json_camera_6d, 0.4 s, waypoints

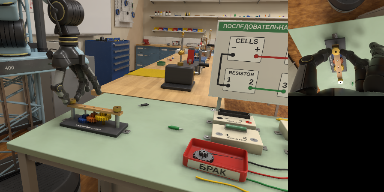R -253 3 752, -4 95 30, 50 -24 83, 23, tips 0 -24 175, 30 106 170, 0 21 178, -30 105 171. Camera 1148, 3 -96 -29
{"arm": {"position": [-0.253, 0.003, 0.752], "rotation": [-0.868, -0.181, 0.463, 0.495, -0.243, 0.834], "gripper": 0.023, "thumb": [0.000, -0.024, 0.175], "index": [0.030, 0.106, 0.170], "middle": [0.000, 0.021, 0.178], "ring": [-0.030, 0.105, 0.171]}}

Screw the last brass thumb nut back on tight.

{"arm": {"position": [-0.253, 0.003, 0.752], "rotation": [-0.239, -0.302, 0.923, 0.970, -0.039, 0.238], "gripper": 0.008, "thumb": [0.000, -0.017, 0.173], "index": [0.030, 0.095, 0.176], "middle": [0.000, 0.007, 0.173], "ring": [-0.030, 0.097, 0.175]}}
